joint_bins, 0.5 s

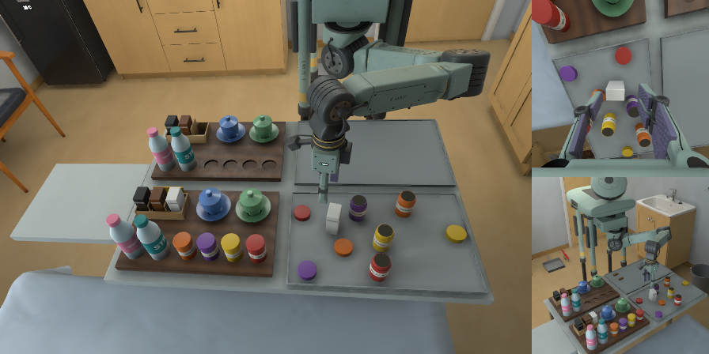R joints -52 105 74 105 71 101 40, 683 -23 158, -1 0 -100, -99 11 1, 56. Torso joints 602. Base. Camera 1206 -3 804, -63 -19 -76, -18 98 -10

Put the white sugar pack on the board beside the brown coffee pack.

122 123 145 131 137 113 139 120 129 128 128 128
